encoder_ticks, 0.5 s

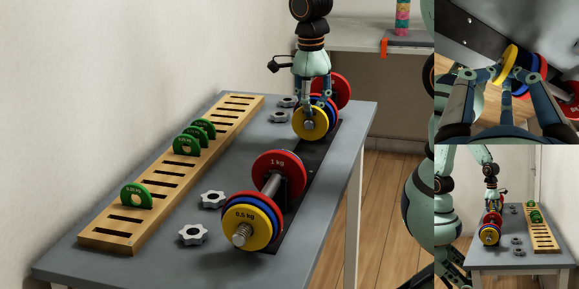R joints 22 4 133 7 36 63, 290 -120 112, -1 1 -100, -1 -100 -1, 4, tips 0 -19 145, 4 3 145, -5 3 144. Torso joints 245. Base. Camera 0 1163 635, 35 -84 -42, -93 -36 -6
2300,2094,3556,2127,2455,2765,4,0,-19,145,4,3,145,-5,3,144,245,0,0,2048

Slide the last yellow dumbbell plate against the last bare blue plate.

2314,2095,3553,2131,2453,2747,25,0,5,132,-24,-13,120,22,-13,120,245,0,0,2048
